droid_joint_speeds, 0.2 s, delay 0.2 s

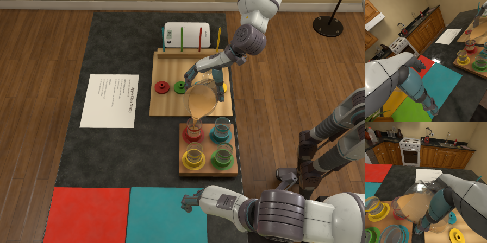R joints 121 17 -118 108 60 -55 128, 666 156 168, 6 39 -92, 97 -23 -3, 104, tips 21 -9 153, 30 116 155, 6 114 155. L joints -4 100 19 90 110 -62 -18, 599 639 296, -1 -1 -100, -95 32 0, 119, tips 21 14 152, 30 -130 154, 6 -130 154. Torso joints 566. Base. Camera 660 901 1125, 6 -54 -84, -99 -12 1

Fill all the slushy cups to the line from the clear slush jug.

[0.01, -0.01, 0.00, -0.01, 0.04, -0.01, -0.03, 0.25, 0.000, 0.000, 0.000, 0.000, 0.000, 0.000, 0.000, 0.000, 0.000, 0.00, 0.00, 0.00, 0.00, 0.00, 0.00, 0.00, 0.00, 0.000, 0.000, 0.000, 0.000, 0.000, 0.000, 0.000, 0.000, 0.000, 0.000, 0.000, 0.000, 0.00]
